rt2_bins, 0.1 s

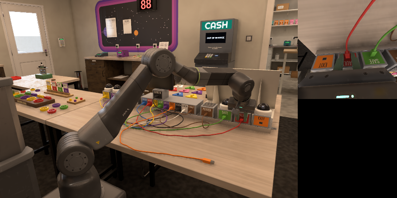R 694 -432 63, 50 0 -87, 0 100 0, 23. Base. Camera -304 -561 453, 80 53 -29, 55 -84 -3

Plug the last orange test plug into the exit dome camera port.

0 119 129 136 128 128 124 202 128 128 128
